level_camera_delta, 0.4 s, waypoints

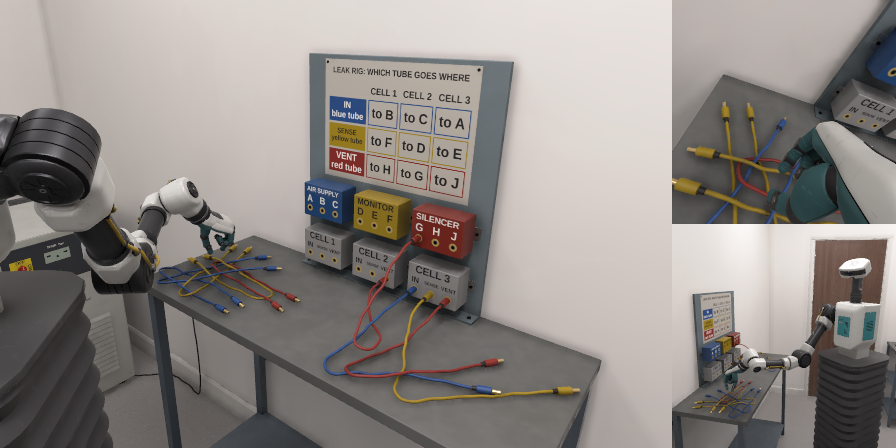R -320 551 1252, -14 97 19, 81 0 59, 10, tips 15 29 124, 15 64 125, 7 43 74, -10 40 66, -21 39 60. Base. Camera 636, 0 36 93, 100 -1 0

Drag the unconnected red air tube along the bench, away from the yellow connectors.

R492534510500500500495t501506499i501496499m500500499r500500499l500500499 B500500500
